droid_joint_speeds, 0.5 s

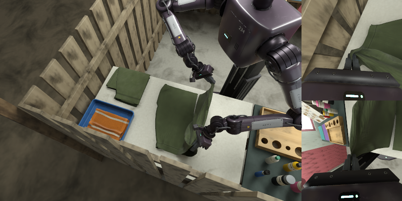R joints 76 31 -99 120 -53 17 130, 214 55 258, -53 48 -70, 52 -47 -72, 4. L joints -21 45 -6 116 -10 -52 18, 477 343 159, 65 18 -74, -31 -83 -47, 2. Torso joints 880. Base. Camera 685 505 1211, -9 -45 -89, -93 36 -9

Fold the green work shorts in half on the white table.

[-0.01, 0.00, 0.00, 0.00, 0.01, 0.00, -0.01, 0.94, -0.01, 0.00, 0.01, 0.00, -0.01, 0.00, 0.00, 1.00, 0.000, 0.000, 0.000, 0.000]
